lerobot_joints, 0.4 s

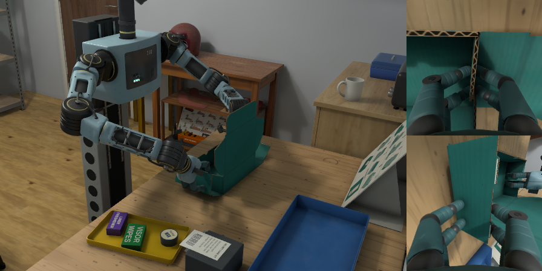R joints 67 58 -83 79 128 -62 -83, 519 -221 81, 5 72 -70, 5 70 72, 29, tips 19 -24 132, 19 21 132, -19 22 131, -19 -24 132. L joints 53 17 -62 77 52 -94 -44, 508 76 15, 1 0 -100, 6 100 0, 0, tips 18 4 129, 19 -10 125, -19 -6 123, -19 8 123. Torso joints 639. Base. Camera 1130 -1274 798, -45 79 -42, 86 51 3
{"right_j1.pos": 66.9, "right_j2.pos": 58.5, "right_j3.pos": -82.9, "right_j4.pos": 78.9, "right_j5.pos": 127.8, "right_j6.pos": -62.0, "right_j7.pos": -83.2, "right_grip.pos": 26, "right_thumb_x.pos": 18.5, "right_thumb_y.pos": -23.9, "right_thumb_z.pos": 131.5, "right_index_x.pos": 18.6, "right_index_y.pos": 21.2, "right_index_z.pos": 131.6, "right_middle_x.pos": -18.6, "right_middle_y.pos": 22.0, "right_middle_z.pos": 131.2, "right_ring_x.pos": -18.6, "right_ring_y.pos": -23.8, "right_ring_z.pos": 131.5, "left_j1.pos": 53.0, "left_j2.pos": 17.4, "left_j3.pos": -62.3, "left_j4.pos": 77.3, "left_j5.pos": 52.1, "left_j6.pos": -94.4, "left_j7.pos": -44.1, "left_grip.pos": 0, "left_thumb_x.pos": 18.2, "left_thumb_y.pos": 3.8, "left_thumb_z.pos": 129.4, "left_index_x.pos": 18.6, "left_index_y.pos": -10.4, "left_index_z.pos": 125.2, "left_middle_x.pos": -18.6, "left_middle_y.pos": -5.8, "left_middle_z.pos": 123.4, "left_ring_x.pos": -18.6, "left_ring_y.pos": 7.9, "left_ring_z.pos": 123.4, "t1.pos": 638.6, "forward.pos": 0.0, "left.pos": 0.0, "turn_left.pos": 0.0}

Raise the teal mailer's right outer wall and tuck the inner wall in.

{"right_j1.pos": 72.5, "right_j2.pos": 56.2, "right_j3.pos": -83.6, "right_j4.pos": 86.1, "right_j5.pos": 121.1, "right_j6.pos": -60.7, "right_j7.pos": -69.6, "right_grip.pos": 6, "right_thumb_x.pos": 18.5, "right_thumb_y.pos": -17.3, "right_thumb_z.pos": 130.1, "right_index_x.pos": 18.6, "right_index_y.pos": 10.3, "right_index_z.pos": 128.6, "right_middle_x.pos": -18.6, "right_middle_y.pos": 11.4, "right_middle_z.pos": 128.4, "right_ring_x.pos": -18.6, "right_ring_y.pos": -14.2, "right_ring_z.pos": 129.2, "left_j1.pos": 52.6, "left_j2.pos": 16.8, "left_j3.pos": -62.6, "left_j4.pos": 75.6, "left_j5.pos": 52.0, "left_j6.pos": -93.2, "left_j7.pos": -44.7, "left_grip.pos": 0, "left_thumb_x.pos": 19.3, "left_thumb_y.pos": 0.0, "left_thumb_z.pos": 126.4, "left_index_x.pos": 18.6, "left_index_y.pos": -0.7, "left_index_z.pos": 120.9, "left_middle_x.pos": -18.6, "left_middle_y.pos": 3.4, "left_middle_z.pos": 119.4, "left_ring_x.pos": -18.6, "left_ring_y.pos": -2.6, "left_ring_z.pos": 119.1, "t1.pos": 637.5, "forward.pos": 0.0, "left.pos": -0.1, "turn_left.pos": 0.0}
